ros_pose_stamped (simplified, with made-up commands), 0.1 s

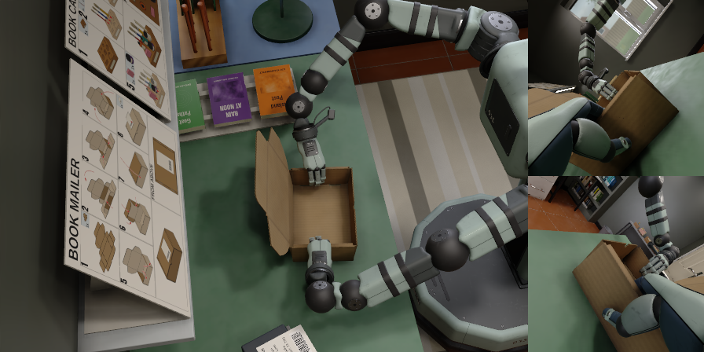R 539 -109 27, 0 17 -99, -3 98 17, 2, tips 15 35 102, 16 51 105, 4 49 104, -9 47 101. L 586 115 38, -9 -45 -89, 19 87 -46, 7, tips 12 -29 104, 16 -48 103, 3 -49 103, -10 -50 101. Base. Camera 802 930 1653, -6 -55 -83, -97 21 -7
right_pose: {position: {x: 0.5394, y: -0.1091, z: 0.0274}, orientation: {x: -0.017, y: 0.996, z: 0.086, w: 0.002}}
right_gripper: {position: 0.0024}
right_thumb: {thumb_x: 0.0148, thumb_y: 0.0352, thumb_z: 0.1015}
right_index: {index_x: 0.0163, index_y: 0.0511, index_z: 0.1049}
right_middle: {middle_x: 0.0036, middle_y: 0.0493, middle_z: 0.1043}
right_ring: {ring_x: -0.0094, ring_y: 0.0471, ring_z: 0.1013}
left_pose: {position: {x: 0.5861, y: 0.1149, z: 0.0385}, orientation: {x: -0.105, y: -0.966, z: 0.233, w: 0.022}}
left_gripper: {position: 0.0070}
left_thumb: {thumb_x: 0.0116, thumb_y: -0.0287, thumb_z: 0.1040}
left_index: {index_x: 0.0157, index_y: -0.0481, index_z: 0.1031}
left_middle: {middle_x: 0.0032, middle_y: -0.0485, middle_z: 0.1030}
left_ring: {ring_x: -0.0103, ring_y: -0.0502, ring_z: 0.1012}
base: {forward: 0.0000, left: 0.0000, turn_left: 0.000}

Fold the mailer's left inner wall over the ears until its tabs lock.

right_pose: {position: {x: 0.5378, y: -0.1095, z: 0.0234}, orientation: {x: -0.019, y: 0.996, z: 0.083, w: -0.001}}
right_gripper: {position: 0.0000}
right_thumb: {thumb_x: 0.0109, thumb_y: 0.0575, thumb_z: 0.0888}
right_index: {index_x: 0.0166, index_y: 0.0291, index_z: 0.0940}
right_middle: {middle_x: 0.0039, middle_y: 0.0448, middle_z: 0.1023}
right_ring: {ring_x: -0.0101, ring_y: 0.0470, ring_z: 0.1014}
left_pose: {position: {x: 0.5839, y: 0.1139, z: 0.0287}, orientation: {x: -0.107, y: -0.968, z: 0.228, w: 0.023}}
left_gripper: {position: 0.0001}
left_thumb: {thumb_x: 0.0162, thumb_y: -0.0595, thumb_z: 0.0881}
left_index: {index_x: 0.0165, index_y: -0.0354, index_z: 0.0981}
left_middle: {middle_x: 0.0036, middle_y: -0.0450, middle_z: 0.1015}
left_ring: {ring_x: -0.0102, ring_y: -0.0488, ring_z: 0.1003}
